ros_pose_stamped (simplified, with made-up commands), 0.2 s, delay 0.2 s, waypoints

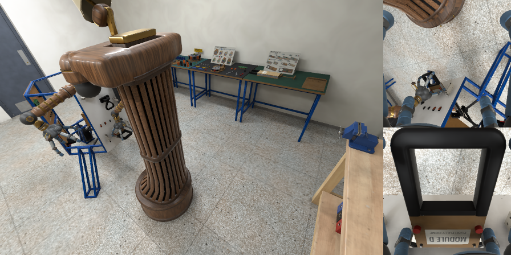R 684 -206 564, 1 0 -100, 71 70 1, 195, tips 0 -119 173, 119 0 173, 0 119 174, -119 0 174. L 465 353 985, -24 -34 -91, -22 93 -29, 195, tips 0 110 179, 110 0 179, 0 -110 179, -110 0 179. Base. Camera -821 714 1759, 40 -68 -61, -89 -46 -7
right_pose: {position: {x: 0.6840, y: -0.2059, z: 0.5636}, orientation: {x: 0.388, y: 0.922, z: 0.002, w: 0.005}}
right_gripper: {position: 0.1954}
right_thumb: {thumb_x: 0.0000, thumb_y: -0.1190, thumb_z: 0.1734}
right_index: {index_x: 0.1187, index_y: 0.0002, index_z: 0.1731}
right_middle: {middle_x: 0.0001, middle_y: 0.1192, middle_z: 0.1735}
right_ring: {ring_x: -0.1186, ring_y: -0.0003, ring_z: 0.1737}
left_pose: {position: {x: 0.4653, y: 0.3530, z: 0.9854}, orientation: {x: 0.090, y: -0.972, z: 0.164, w: 0.139}}
left_gripper: {position: 0.1954}
left_thumb: {thumb_x: 0.0000, thumb_y: 0.1097, thumb_z: 0.1788}
left_index: {index_x: 0.1098, index_y: 0.0000, index_z: 0.1788}
left_middle: {middle_x: 0.0000, middle_y: -0.1098, middle_z: 0.1788}
left_ring: {ring_x: -0.1098, ring_y: 0.0000, ring_z: 0.1788}
base: {forward: 0.0000, left: 0.0000, turn_left: 0.000}

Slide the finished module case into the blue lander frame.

right_pose: {position: {x: 0.6554, y: -0.2057, z: 0.5652}, orientation: {x: 0.388, y: 0.922, z: 0.002, w: 0.005}}
right_thumb: {thumb_x: 0.0000, thumb_y: -0.1199, thumb_z: 0.1733}
right_index: {index_x: 0.1197, index_y: 0.0002, index_z: 0.1732}
right_middle: {middle_x: 0.0000, middle_y: 0.1188, middle_z: 0.1737}
right_ring: {ring_x: -0.1184, ring_y: -0.0002, ring_z: 0.1737}
left_pose: {position: {x: 0.4653, y: 0.3527, z: 0.9855}, orientation: {x: 0.090, y: -0.972, z: 0.164, w: 0.140}}
